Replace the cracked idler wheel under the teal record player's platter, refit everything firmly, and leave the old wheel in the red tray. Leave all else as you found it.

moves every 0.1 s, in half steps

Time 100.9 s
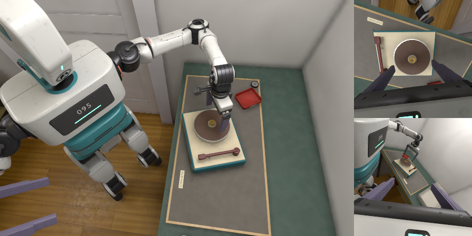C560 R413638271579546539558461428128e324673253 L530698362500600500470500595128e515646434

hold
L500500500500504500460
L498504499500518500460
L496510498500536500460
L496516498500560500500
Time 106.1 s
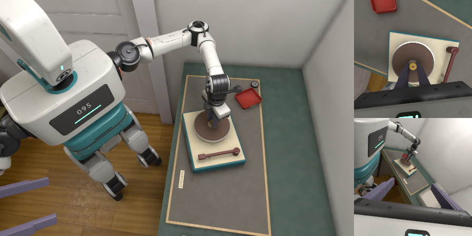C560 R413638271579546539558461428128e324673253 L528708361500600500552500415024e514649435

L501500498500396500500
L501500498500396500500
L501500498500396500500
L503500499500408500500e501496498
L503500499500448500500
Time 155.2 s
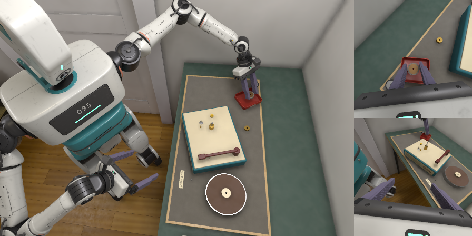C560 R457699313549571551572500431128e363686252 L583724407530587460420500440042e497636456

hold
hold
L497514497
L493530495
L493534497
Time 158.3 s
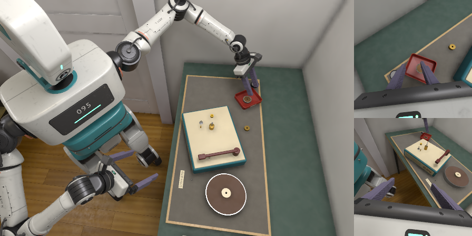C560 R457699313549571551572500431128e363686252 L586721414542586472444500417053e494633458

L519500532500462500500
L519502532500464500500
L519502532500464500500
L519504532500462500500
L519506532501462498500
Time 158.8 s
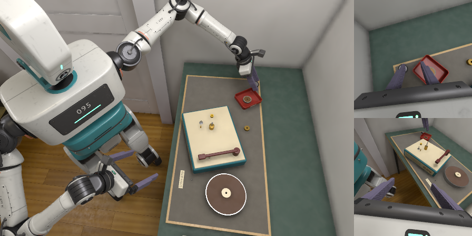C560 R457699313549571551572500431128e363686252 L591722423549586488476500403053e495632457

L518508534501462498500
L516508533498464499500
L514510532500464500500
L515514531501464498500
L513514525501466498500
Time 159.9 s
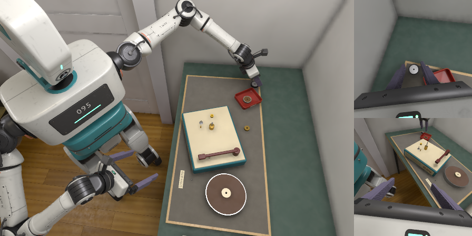C560 R457699313549571551572500431128e363686252 L596728434550586511521500402053e501636453

L501502498500500500504
L501514498
L500526500
L500528500
L500520500
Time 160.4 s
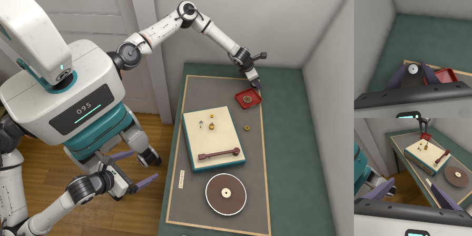C560 R457699313549571551572500431128e363686252 L597733434550586511521500402057e502638451

L500512500
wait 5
L500500500500500500477
hold
hold
hold
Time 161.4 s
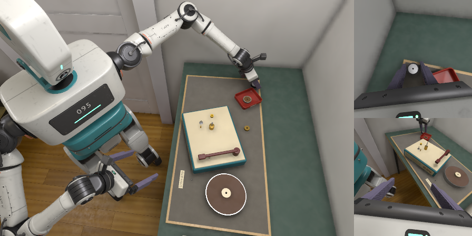C560 R457699313549571551572500431128e363686252 L597734434550586511521500402042e502639451

hold
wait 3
L498480499500502500490
L495460496500506500500
L485442485500514500500
L473434473500526500500
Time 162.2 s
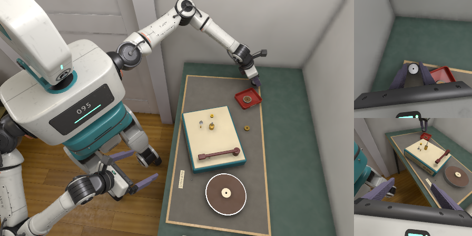C560 R457699313549571551572500431128e363686252 L595726432551586508516500401041e499635454

L460438463500532500500
L452448455500534500500e457468529
L447458451499536502500e458478527
L445466450499536502500e463476521
L442472448499536502500e464474517
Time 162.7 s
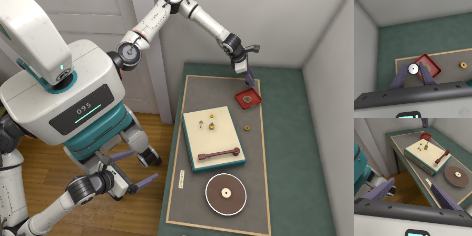C560 R457699313549571551572500431128e363686252 L582712420551586492483500401041e488626461

L439474445499536502500e468478514
L439476445500536500500e468484514
L439480445500536500500
L437484444499536502500
L437486444499536502500
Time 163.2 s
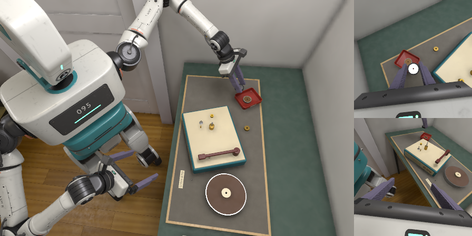C560 R457699313549571551572500431128e363686252 L565706405545586475451501413041e479621465

L437490444497536501500
L434492445497536501500
L433494444499534502500
L434494445500534500500
L434496445500536500500e496510505
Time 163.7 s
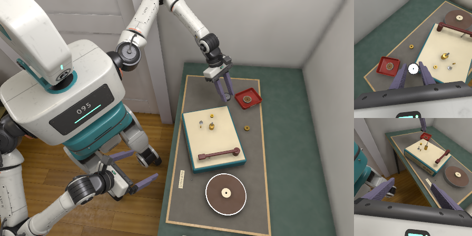C560 R457699313549571551572500431128e363686252 L547703389534586461425500434041e475619466

L434498445500536500500e501514503
L433502444499536502500
L433504444499536502500
L432508446499536502500
L435514450500534500500
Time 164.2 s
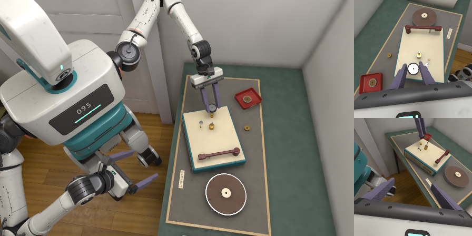C560 R457699313549571551572500431128e363686252 L528704374519586452407500464041e477622466

L441522455500528500500
L450528461500520500500
L469530476499510502500
L489528491
L498518499500500500500
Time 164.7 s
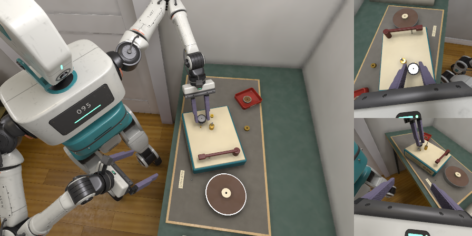C560 R457699313549571551572500431128e363686252 L517711366511586449402500479041e483624463

hold
hold
hold
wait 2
L500502500
L501506498
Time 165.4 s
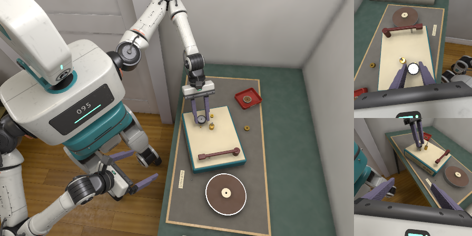C560 R457699313549571551572500431128e363686252 L517712366511586450402500479041e484624463

L501510498
L500510500
L500510500
L500512500
L500512500
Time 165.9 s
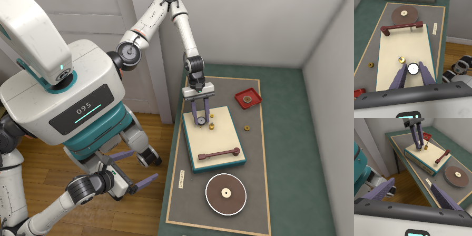C560 R457699313549571551572500431128e363686252 L517716365511586450402500479041e485625463

L500510500
L500510500
L500512500
L500512500
L500508500
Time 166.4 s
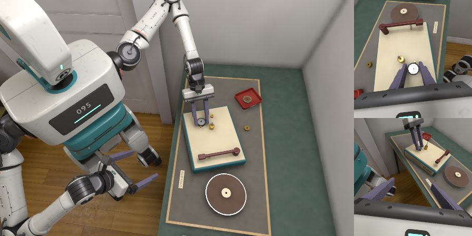C560 R457699313549571551572500431128e363686252 L517718365511586449402500479041e487625462

L500500500
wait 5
L500500500500500500510
hold
hold
hold
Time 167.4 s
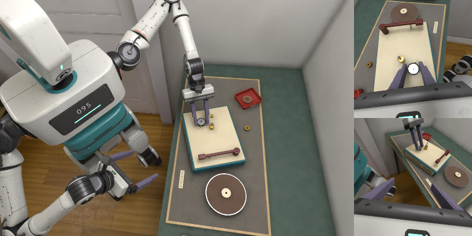C560 R457699313549571551572500431128e363686252 L517718365511586450402500479051e487625462

hold
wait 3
L499486502
L501474503502502501500
L503476503506510501500
L507484505513518501500
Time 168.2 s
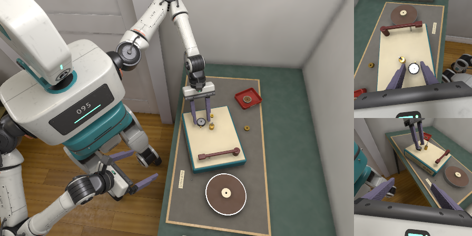C560 R457699313549571551572500431128e363686252 L517714366509587451402500482051e485624462

L509490508516524503500
L512494512519528502500
L512496512520528500500
L513496515520528500500
L515496515520528500500
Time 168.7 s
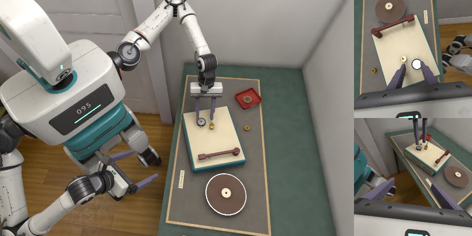C560 R457699313549571551572500431128e363686252 L521712369498594466400500507051e493629459

L516498513520528498500
L518500514519530495500
L520500515520530494500
L520502515520528494500
L520502515518528493500
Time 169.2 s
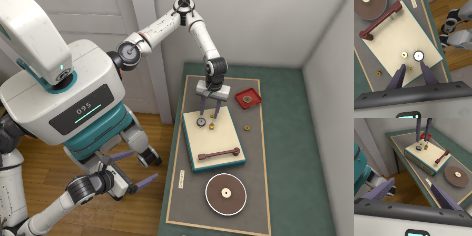C560 R457699313549571551572500431128e363686252 L525712373495599486406500535051e501636452

L518504514517528492500
L517506512517524492500
L514508508512518492500
L508510506509514495500
L503506503
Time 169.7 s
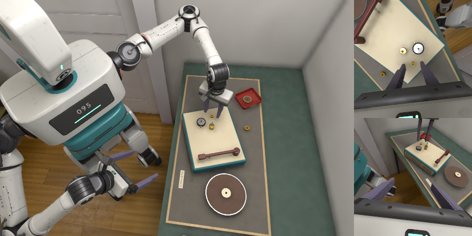C560 R457699313549571551572500431128e363686252 L529713376499600500416500554051e506640448

hold
hold
L500500500
L500502500500500500476
L500514500
L500526500
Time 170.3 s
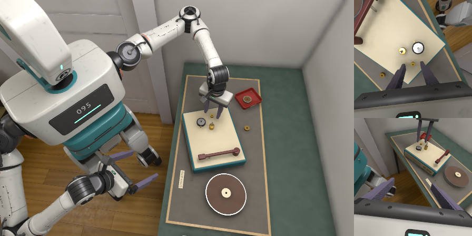C560 R457699313549571551572500431128e363686252 L530716376500600500416500554051e506641447

L500528500
L500522500
L500512500
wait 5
L500500500500500500473
hold
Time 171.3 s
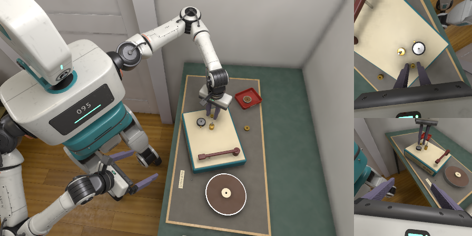C560 R457699313549571551572500431128e363686252 L530720376500600500416500554027e506641447

hold
hold
hold
hold
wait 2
L497488497500496500500
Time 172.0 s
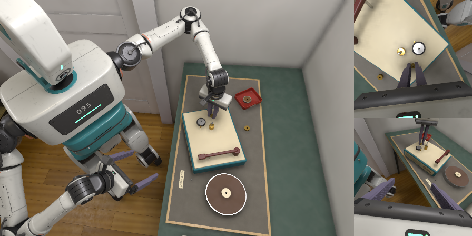C560 R457699313549571551572500431128e363686252 L530719376500600500416499554014e506641447

L493476495500490500500
L484472491500480500500
L478476486500470500500
L474480484500468500500
L470482483500466500500
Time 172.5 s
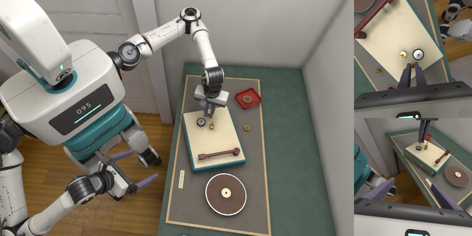C560 R457699313549571551572500431128e363686252 L524713373500600500405500532014e507641446

L469484482500466500500
L469488480500468500500
L473494482500472500500
L478500486500478500500
L486512492499486502500
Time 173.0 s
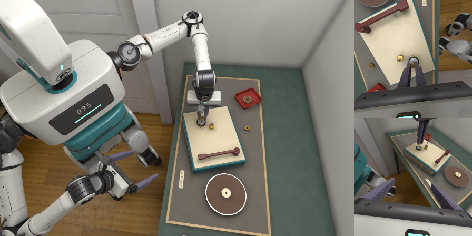C560 R457699313549571551572500431128e363686252 L517711368500600500400500507014e509644443

L493520497
L498516499500498500500
hold
hold
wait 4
L502498501
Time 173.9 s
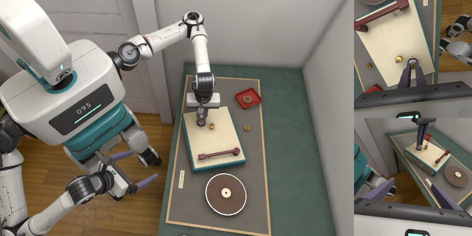C560 R457699313549571551572500431128e363686252 L517713368500600500400500505014e509644443

hold
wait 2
L498502499
L498506499
L498508499
L500510500
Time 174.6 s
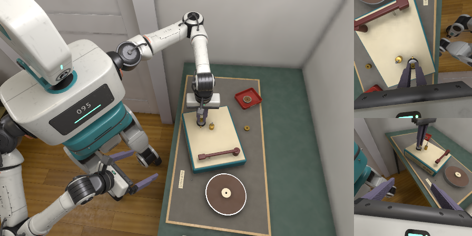C560 R457699313549571551572500431128e363686252 L516714368500600500400500505014e509644443

L500510500
L500512500
L500512500
L500510500
L500510500
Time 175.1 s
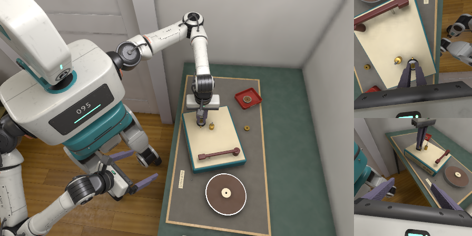C560 R457699313549571551572500431128e363686252 L516716368500600500400500505014e509645443

L500500500
hold
hold
hold
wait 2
L500508500
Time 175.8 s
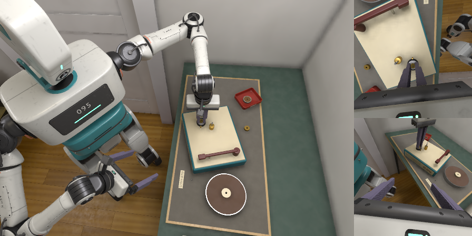C560 R457699313549571551572500431128e363686252 L516716368500600500400500505014e509645443

L500516500
L500522500
L500526500
hold
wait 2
L500532500
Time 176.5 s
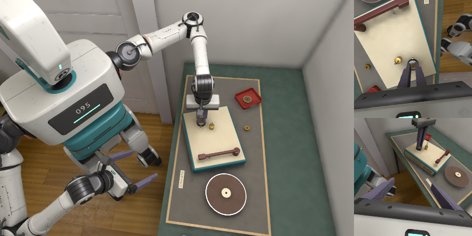C560 R457699313549571551572500431128e363686252 L516716368501600500400501505014e509645443

L500536500
L500538500
L500540500
L500542500
L500540500
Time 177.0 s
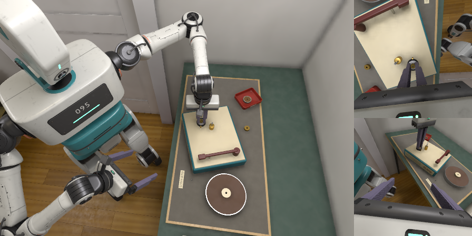C560 R457699313549571551572500431128e363686252 L516717368501600500400501505015e509645443

L500530500
L500522500
L500520500
hold
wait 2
L500512500
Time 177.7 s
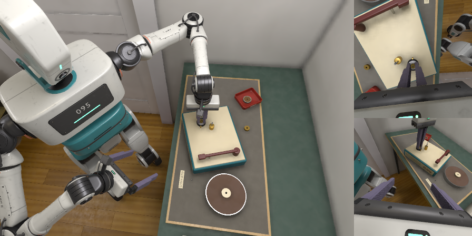C560 R457699313549571551572500431128e363686252 L517717368501600500400501505014e509645443

L500506500
L500502500
L500498500
hold
hold
L500496500
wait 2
L500500500
hold
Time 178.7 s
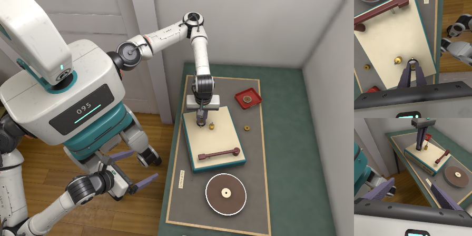C560 R457699313549571551572500431128e363686252 L517717368500600500400500505014e509645443

hold
hold
L500500500500500500514
hold
hold
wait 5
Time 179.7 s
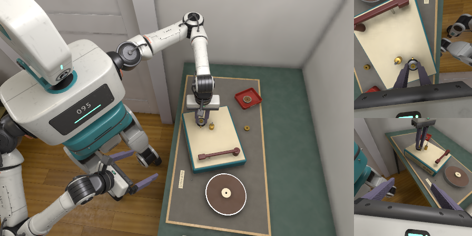C560 R457699313549571551572500431128e363686252 L517717368500600500400500505028e509645443

L500484500500500500525
L501464498500498500500
L501440494496492500500
L502422486491484500500
L506414470489476500500
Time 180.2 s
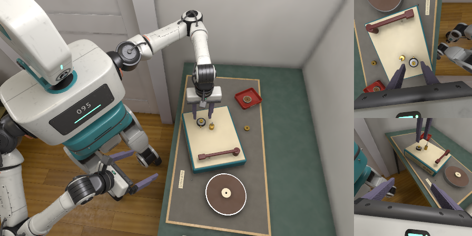C560 R457699313549571551572500431128e363686252 L517702366501600495400501496053e509643444

L511416450485472500500
L519434426483470499500
L525454408484468497500
L527480398485468495500
L528500396483468493500
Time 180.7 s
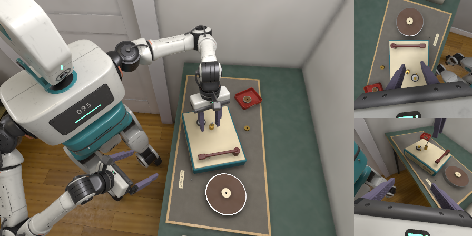C560 R457699313549571551572500431128e363686252 L523689343507598481406500467053e517649428

L528514396483468493500
L530524397483468493500
L528536401484468491500e511526435
L528544405485468489500
L529548408486468487500
